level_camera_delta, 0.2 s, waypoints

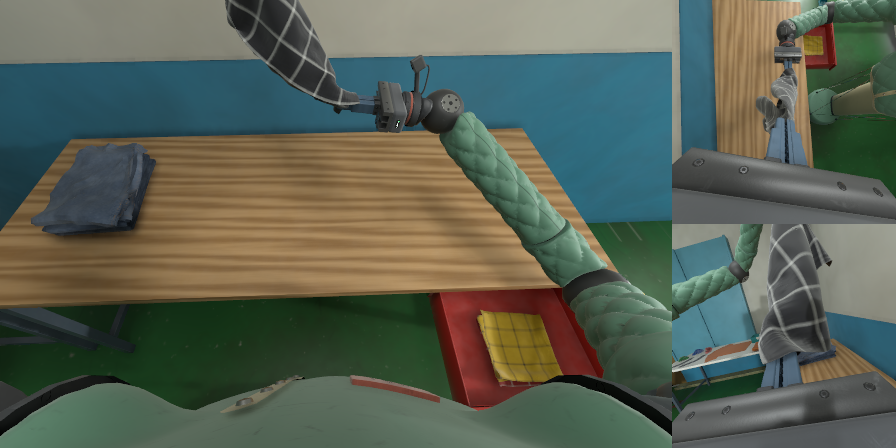R 15 330 535, -99 -11 -1, -1 0 100, 2. L -170 27 590, 44 89 -10, -23 0 -97, 2. Base. Head 0 54. Camera 1584, 0 82 57, 100 0 0

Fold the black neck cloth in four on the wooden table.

R509494500500499486498 L483517500499496496498 B500500500 E500500
